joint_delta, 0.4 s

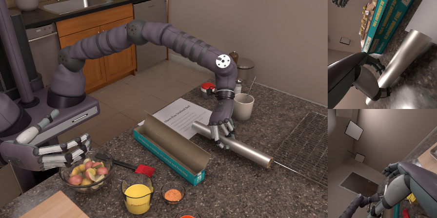R joints 10 19 -9 101 93 66 -34, 607 -150 294, 6 99 12, 100 -6 -6, 114, tips 15 -24 137, 21 109 141, 4 109 141, -13 110 136, -28 111 118. L joints 15 52 8 49 19 60 -123, 789 318 49, 50 3 -86, 0 100 3, 33, tips 15 -14 140, 24 -62 141, 6 -63 140, -10 -36 58, -23 -35 52. Torso joints 534. Camera 1137 -405 700, -56 62 -55, 75 67 0

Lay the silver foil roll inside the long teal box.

L439361473627474497547485t501482497i499510497m500508497r500500500l500500500
